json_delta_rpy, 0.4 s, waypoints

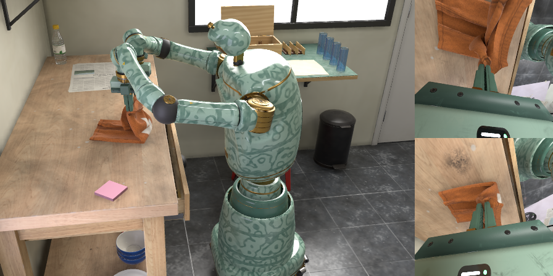R 509 -126 1028, 1 9 -100, -98 20 1, 6. L 542 10 1027, -2 -8 -100, -98 20 1, 2. Base. Camera 504 1521 1737, -15 -86 -49, -99 16 1

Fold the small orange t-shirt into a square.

{"right": {"position": {"x": 30.7, "y": -7.0, "z": -23.1}, "rotation": {"roll": 0.0, "pitch": -0.3, "yaw": 0.0}, "grip": 0.07}, "left": {"position": {"x": 29.1, "y": -7.0, "z": -23.3}, "rotation": {"roll": 0.0, "pitch": -0.3, "yaw": 0.0}, "grip": 0.00}, "base": {"forward": -0.1, "left": 0.2, "turn_left": 0.0}}
